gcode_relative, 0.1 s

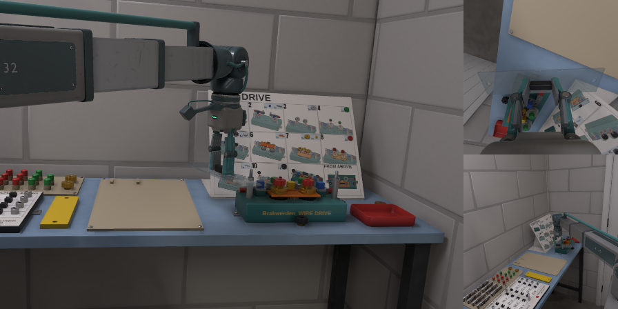R 602 -496 107, 0 0 -100, 91 41 0, 39. Base. Camera -416 -306 331, 96 -20 -19, -19 -98 6

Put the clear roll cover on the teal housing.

G91 G1 X-0.9 Y-13.8 Z17.8 A0.0 B0.0 C6.7 S31.4
